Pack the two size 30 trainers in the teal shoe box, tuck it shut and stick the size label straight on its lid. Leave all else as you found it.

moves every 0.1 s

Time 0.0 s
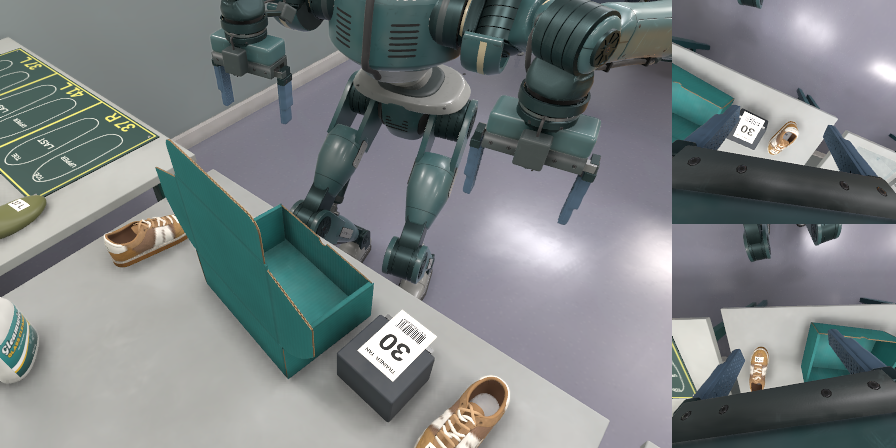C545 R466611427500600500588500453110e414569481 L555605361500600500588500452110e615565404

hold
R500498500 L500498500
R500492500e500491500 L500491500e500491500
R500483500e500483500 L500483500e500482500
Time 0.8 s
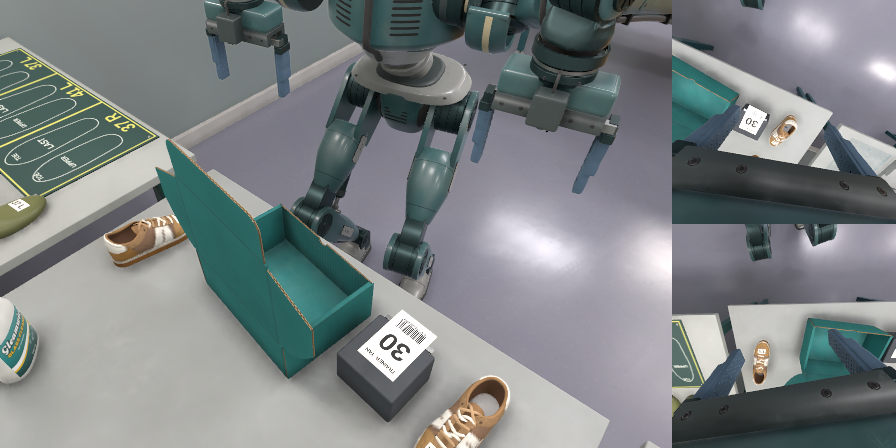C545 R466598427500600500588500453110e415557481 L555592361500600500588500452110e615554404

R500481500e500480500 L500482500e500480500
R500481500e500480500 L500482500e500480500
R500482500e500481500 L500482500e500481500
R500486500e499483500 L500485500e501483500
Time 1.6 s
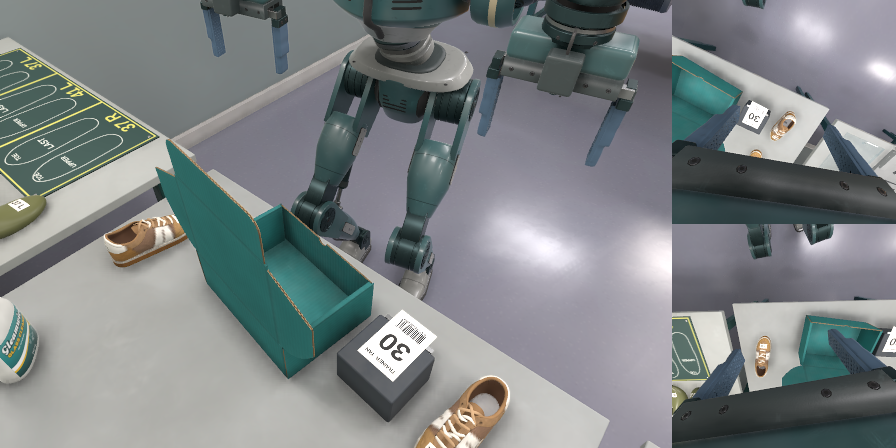C545 R466588427500600500588500453110e414546481 L555582361500600500588500452110e615542404

hold
hold
L499500500
L497501501501499502500
L493502503501497504500
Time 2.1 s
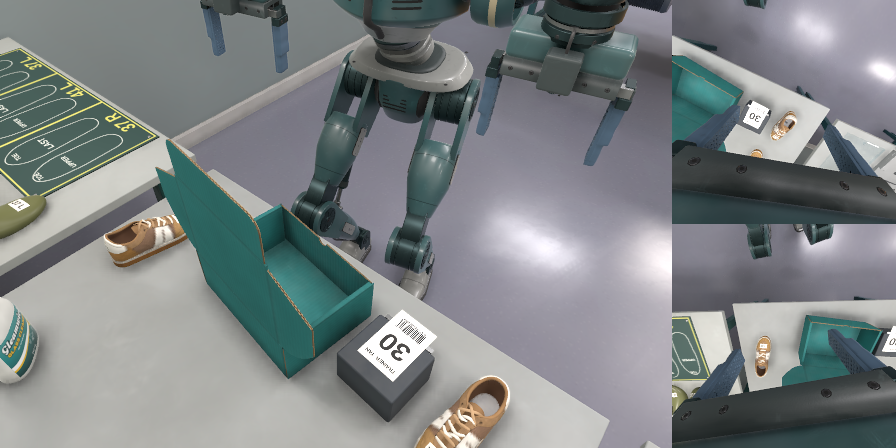C545 R466588427500600500588500453110e414546481 L554582361499600501588501452110e615543404

L489503504502495506500
L485504506503493509500
L482504508504490511500
L478503510506488512500e504503501
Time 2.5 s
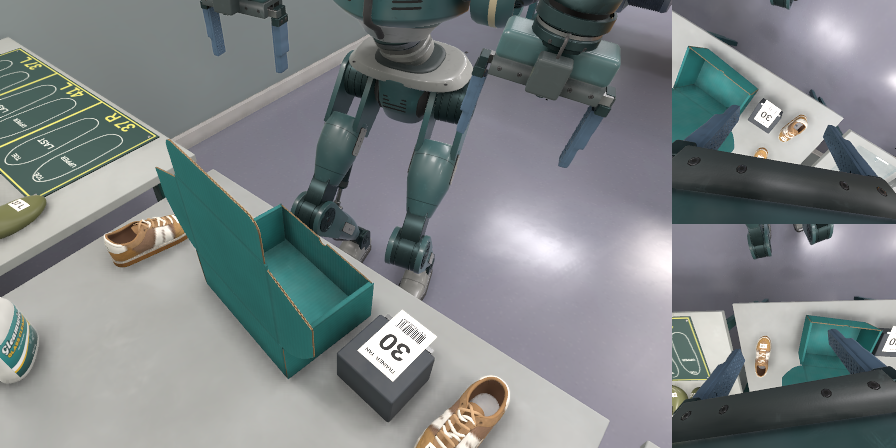C545 R466588427500600500588500453110e414546481 L549583363488599504591512461110e616545404

L474501512508487514500e504503501
L471499514511484516500e505505501
L469497515513482518500e506508501
L466493516516480519500e507508502
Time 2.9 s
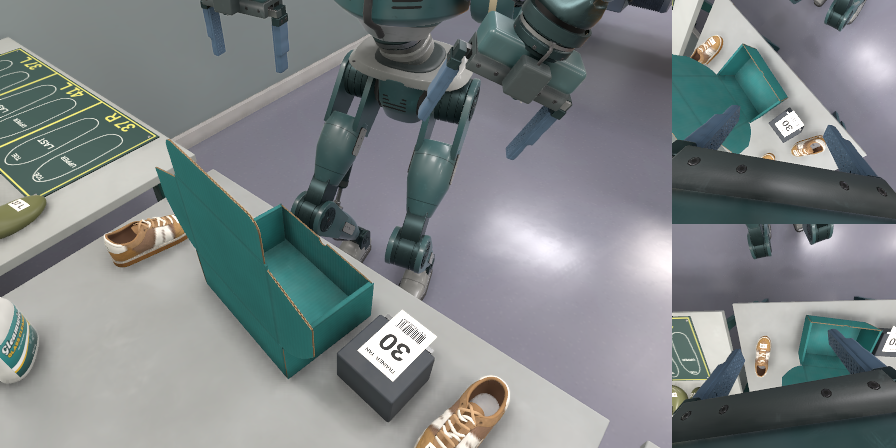C545 R466588427500600500588500453110e414546481 L535583370461591513591540490110e618547405

L466488516520477519500e506507502
L466483516524476519500
L467478515528475520500
L469473512533473520500
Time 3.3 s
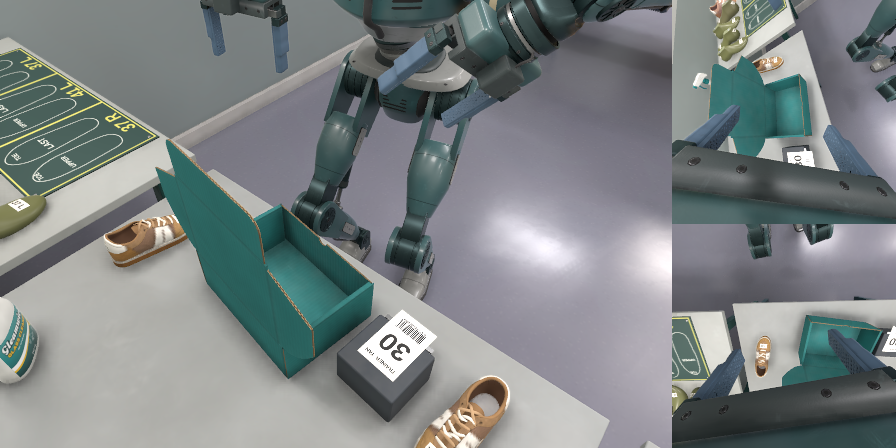C545 R466588427500600500588500453110e414546481 L520576377430569522570559540110e621550406

L472468508537472520500
L476464502542473520500
L480461496547473520500
L485459488551473520500
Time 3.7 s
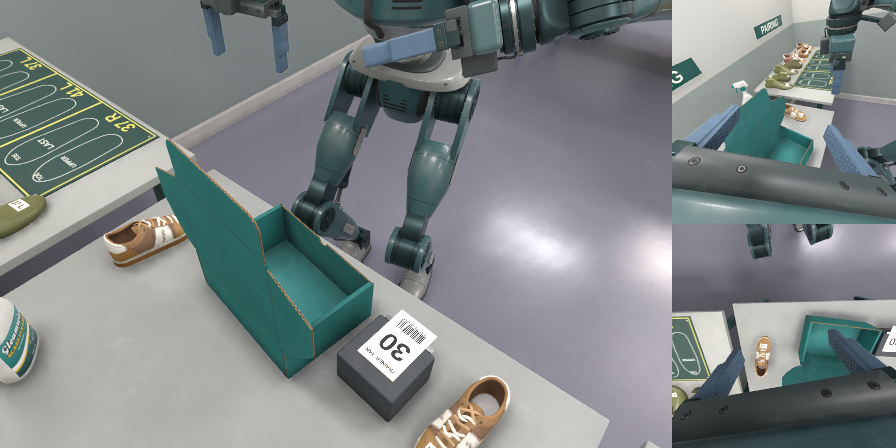C545 R466588427500600500588500453110e414546481 L509561378406530517526529592110e625555407

L492459480554474521500
L498464473556476521500
L504471467556477521500
L509479462556478521500
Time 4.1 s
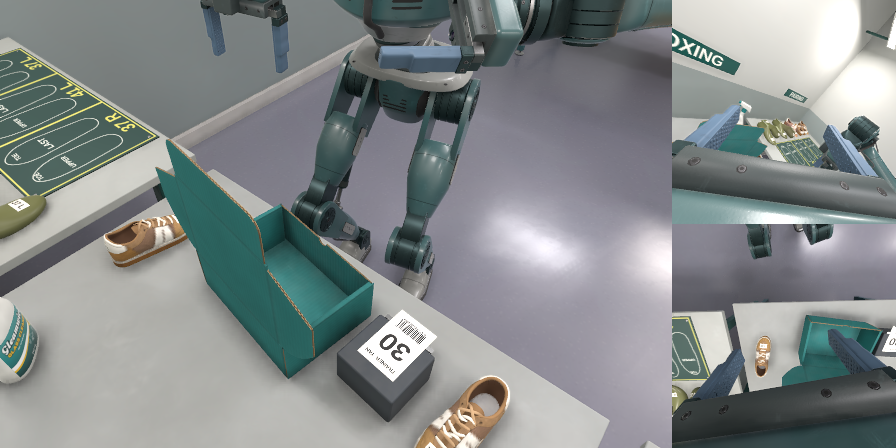C545 R466588427500600500588500453110e414546481 L507545366401495488492449586110e628558409

L514489460555478521500
L518499460554478520500
L521510463552479519500
L522520468550479518500
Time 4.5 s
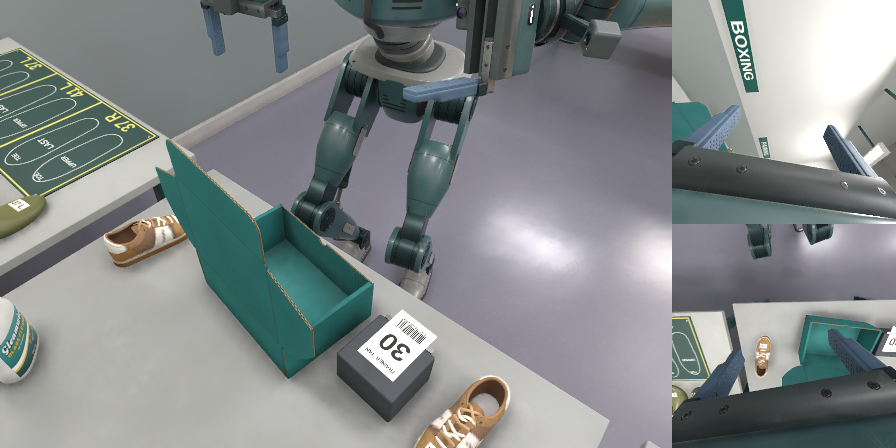C545 R466588427500600500588500453110e414546481 L515544349415492449499401517110e629558411

L523530475549479516500
L525537483548478514500
L525541491546478511500
L524544500543479509500
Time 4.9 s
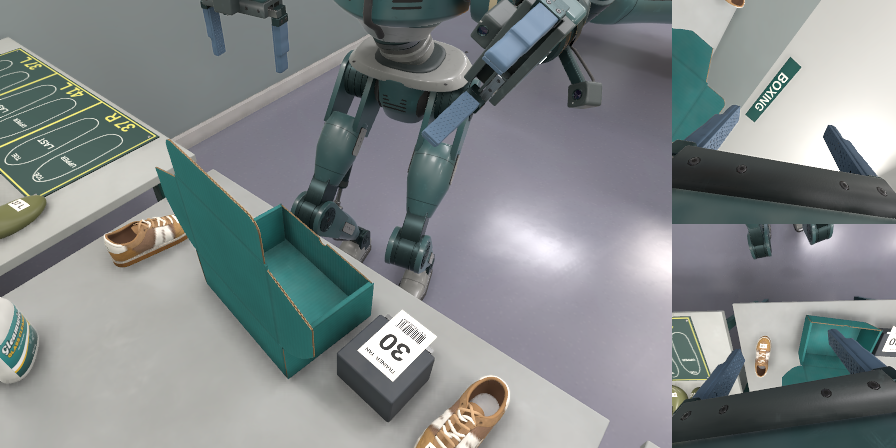C545 R466588427500600500588500453110e414546481 L526560341435523427526417450110e630558411

L524546509541479507500
L524545517539479504500
L523541523536480502500
L522537528533481500500
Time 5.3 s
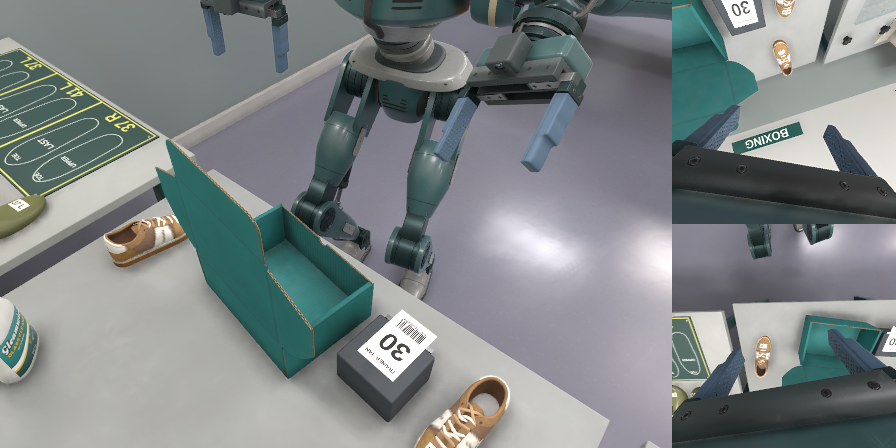C545 R466588427500600500588500453110e414546481 L536580349455561435553459425110e631559412

L522534532530482498500
L521529534528484496500
L520523534525485495500
L519518533522487494500
